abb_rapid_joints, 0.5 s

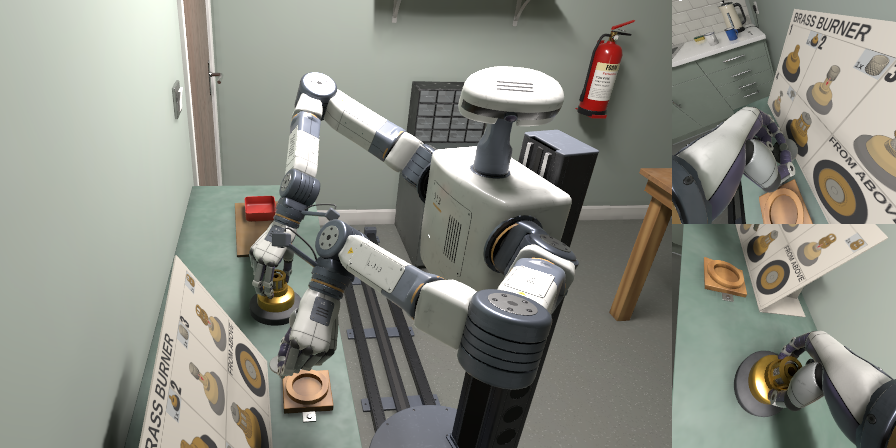R joints 122 44 -127 125 -109 39 -128, 478 -98 67, 0 0 -100, 78 63 0, 48, tips 15 14 125, 24 77 125, 6 77 126, -10 40 66, -21 39 59. L joints 110 44 -103 121 63 -104 155, 541 218 138, 42 -12 -90, -27 -96 0, 3, tips 18 -33 106, 18 -58 108, 6 -45 63, -10 -43 56, -22 -42 51. Torso joints 616. Base. Camera 687 856 772, -29 -82 -49, -95 31 5
T_ROB_R: MoveAbsJ [122.2,44.0,-126.6,125.2,-109.1,38.9,-127.8], vmax, fine, tool0;
T_ROB_R: g_MoveTo 47.9;
T_ROB_R: Set_thumb [15.2,13.9,124.6];
T_ROB_R: Set_index [23.8,76.5,125.5];
T_ROB_R: Set_middle [6.2,77.0,125.7];
T_ROB_R: Set_ring [-9.6,40.1,65.5];
T_ROB_R: Set_little [-21.4,39.5,59.0];
T_ROB_L: MoveAbsJ [109.8,43.9,-103.3,121.0,63.5,-104.4,155.1], vmax, fine, tool0;
T_ROB_L: g_MoveTo 3.2;
T_ROB_L: Set_thumb [18.0,-33.4,106.4];
T_ROB_L: Set_index [18.3,-58.0,107.9];
T_ROB_L: Set_middle [6.4,-45.3,63.4];
T_ROB_L: Set_ring [-10.1,-42.6,56.3];
T_ROB_L: Set_little [-21.9,-41.8,51.1];
Set_torso [615.8];
Set_base [0.0,0.0,0.0];

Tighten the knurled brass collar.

T_ROB_R: MoveAbsJ [120.0,35.0,-121.5,128.3,-118.7,65.4,-81.2], vmax, fine, tool0;
T_ROB_R: g_MoveTo 28.4;
T_ROB_R: Set_thumb [18.9,58.6,109.4];
T_ROB_R: Set_index [21.3,53.4,119.2];
T_ROB_R: Set_middle [5.4,53.7,117.3];
T_ROB_R: Set_ring [-9.6,40.6,63.0];
T_ROB_R: Set_little [-21.4,39.5,57.0];
T_ROB_L: MoveAbsJ [109.8,44.0,-103.3,121.0,63.5,-104.3,155.0], vmax, fine, tool0;
T_ROB_L: g_MoveTo 0.0;
T_ROB_L: Set_thumb [18.0,-36.6,105.2];
T_ROB_L: Set_index [18.9,-53.0,104.9];
T_ROB_L: Set_middle [6.4,-45.4,63.1];
T_ROB_L: Set_ring [-9.7,-42.2,56.0];
T_ROB_L: Set_little [-21.2,-41.0,51.7];
Set_base [0.0,-0.1,0.0];
